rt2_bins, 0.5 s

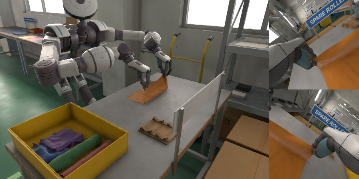R 784 -45 978, 20 1 -98, 98 8 20, 0, tips 22 49 153, 32 62 155, 6 59 153. L 777 211 978, 20 -1 -98, -98 6 -20, 0, tips 19 -47 153, 31 -61 154, 6 -59 154. Base. Camera 1429 -954 1465, -57 71 -42, 78 63 1

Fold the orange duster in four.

0 100 127 109 129 107 128 255 128 128 128 128 128 128 128 128 128 100 128 108 126 108 128 255 128 128 128 128 128 128 128 128 128 128 128 128
